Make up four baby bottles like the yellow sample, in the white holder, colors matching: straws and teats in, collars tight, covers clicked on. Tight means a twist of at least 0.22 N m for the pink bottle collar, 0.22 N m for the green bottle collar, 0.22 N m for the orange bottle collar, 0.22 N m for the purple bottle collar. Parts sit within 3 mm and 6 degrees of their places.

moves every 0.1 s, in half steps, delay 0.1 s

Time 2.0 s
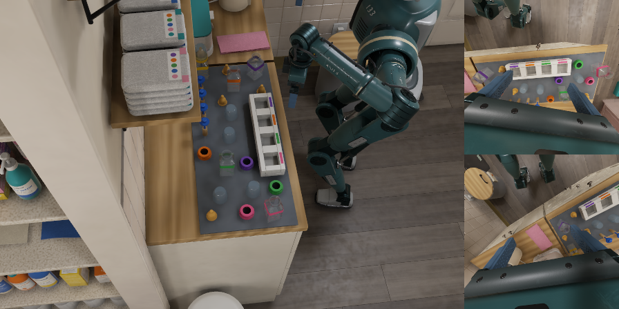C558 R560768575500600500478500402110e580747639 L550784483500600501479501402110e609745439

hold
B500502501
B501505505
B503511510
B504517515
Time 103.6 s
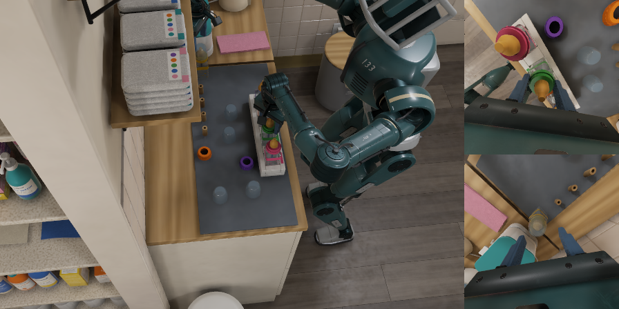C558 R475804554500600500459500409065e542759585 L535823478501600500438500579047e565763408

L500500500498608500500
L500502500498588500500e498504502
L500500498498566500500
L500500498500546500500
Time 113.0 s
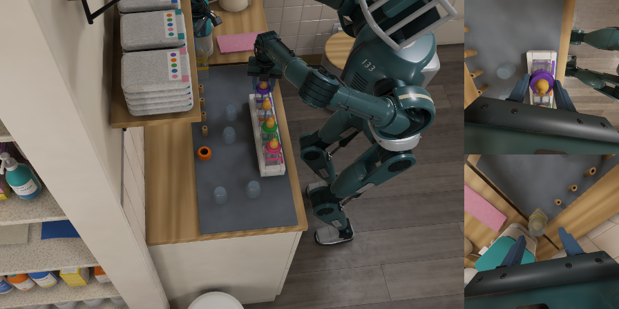C558 R475804554500600500459500409065e542759585 L532821516501600500597499476048e558741450

L500504500500600500500
L500504500500604500500e489524489
L500504500500606500500
L500504500500606498500
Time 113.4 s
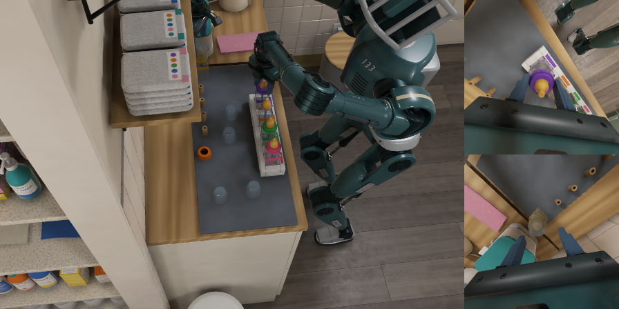C558 R475804554500600500459500409065e542759585 L532821517500600499554499416048e556746447

L500504500500606498500e491524491
L500504498500606498500
L500504498500606500500
L500504498500606498500e493522493
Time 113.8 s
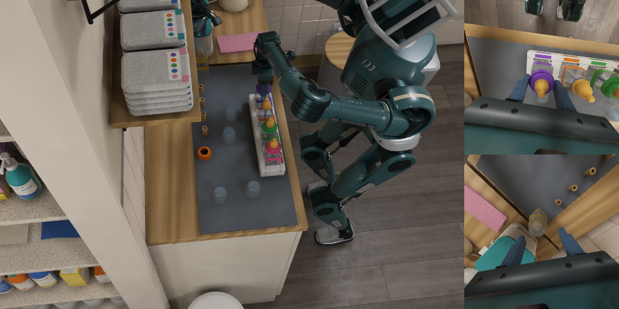C558 R475804554500600500459500409065e542759585 L532822517500600500480500402048e554752445

L500504500500606498500
L500504500500606500500
L500504500500606500500e494520497
L500504500500606498500
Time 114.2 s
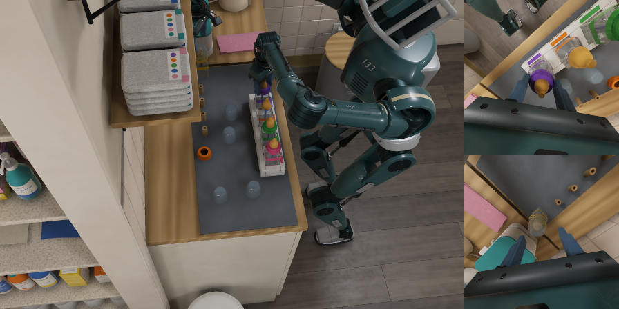C558 R475804554500600500459500409065e542759585 L532822517500600500417500445048e553756444

L500504498500606498500e496514498
L500504498500606498500
L500504498500606500500
L500504498498606500500e496516500
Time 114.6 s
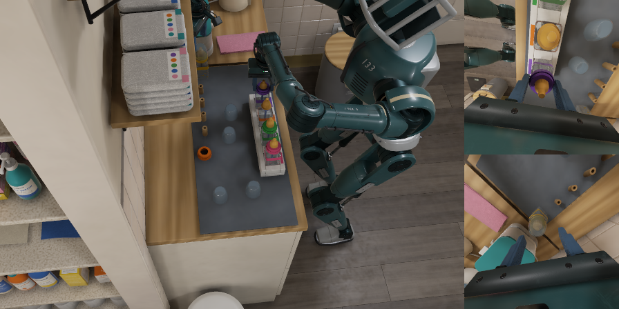C558 R475804554500600500459500409065e542759585 L532822517500600500402500520048e552759443

L500504500498604498500
L500506498498606498500
L500506498500606498500e496516500
L500506498500606498500
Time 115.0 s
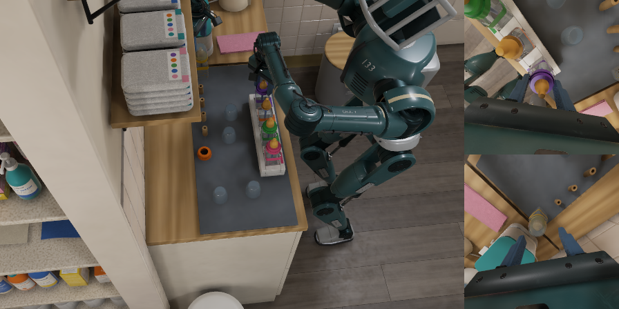C558 R475804554500600500459500409065e542759585 L532822517501600501444500583048e551762443

L500506498498606500500
L500506498498606500500e498510502
L500506498498606500500
L500506498498604500500
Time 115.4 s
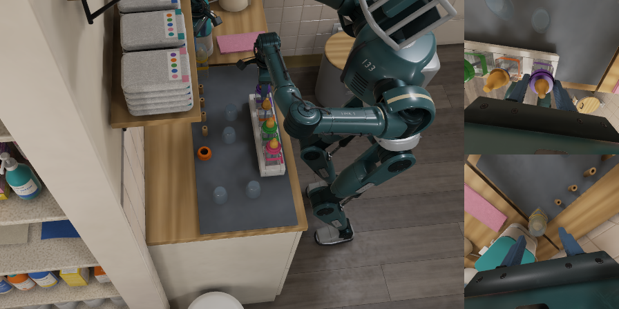C558 R475804554500600500459500409065e542759585 L532822517500600500518500598048e551765443

L500506498498604498500e498512502
L498506498498602498500
L500506498498580500500
L500506498498554500514
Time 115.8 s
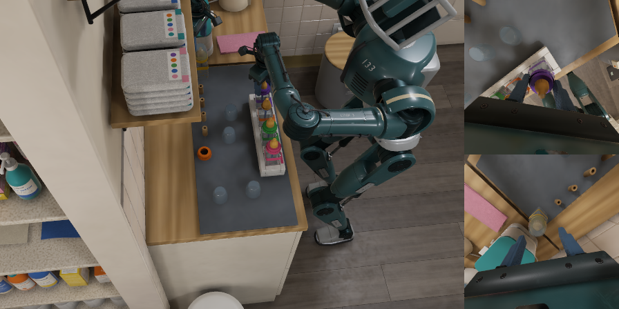C558 R475804554500600500459500409065e542759585 L532822517501600500577499564048e550767443

L500506498498534500509
L498504500500512500500e500498502
L500498500500464500500
L500498500500416500500
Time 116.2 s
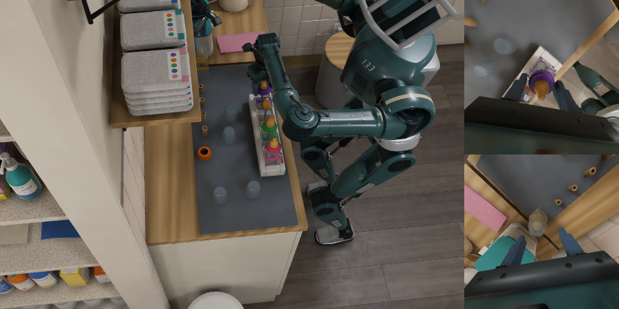C558 R475804554500600500459500409065e542759585 L532823516501600500579499561057e550767443

L500498500500392502500e502486500
L498500500500388502500
L500500500500388500500e502486502
L500500500500388500500
